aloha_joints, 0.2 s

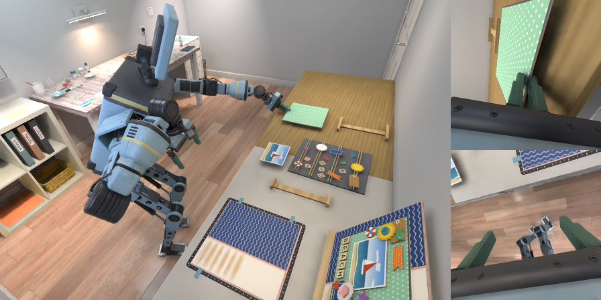R joints 138 88 -63 140 -61 104 -92, 302 -338 246, 22 13 -97, -48 -85 -22, 110. L joints 96 28 -62 41 107 -28 -139, 825 269 24, 78 -45 -44, -38 22 -90, 9. Torso joints 361. Base. Camera 446 -1041 819, -1 78 -63, 100 -4 -7
[1.683, 0.486, -1.088, 0.711, 1.871, -0.491, -2.419, 0.09, 2.402, 1.544, -1.107, 2.435, -1.062, 1.808, -1.609, 1.00, 0.361, 0.000, 0.000, 0.000]

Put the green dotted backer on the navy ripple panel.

[1.683, 0.482, -1.085, 0.704, 1.874, -0.494, -2.425, 0.05, 2.401, 1.542, -1.107, 2.434, -1.063, 1.808, -1.608, 1.00, 0.361, 0.000, 0.000, 0.000]
